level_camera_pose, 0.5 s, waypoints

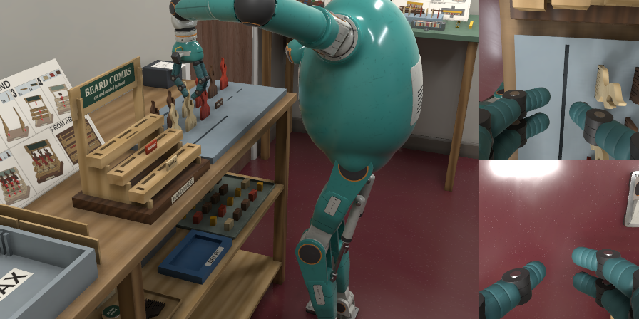R 472 1095 2163, -1 100 2, -38 2 -92, 21, tips 0 -20 146, 12 18 146, -12 18 146. L -140 540 1580, 4 100 -4, -92 6 39, 15, tips 0 17 145, 12 -15 147, -12 -15 147. Base. Camera 1586, 0 43 90, 100 1 0
R618774791499600502462502408021t500500500i500500500m500500500 L465635645504600496408506539015t500500500i500500500m500500500 B500500500

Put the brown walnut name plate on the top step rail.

L482643689500600499408501539015t500499500
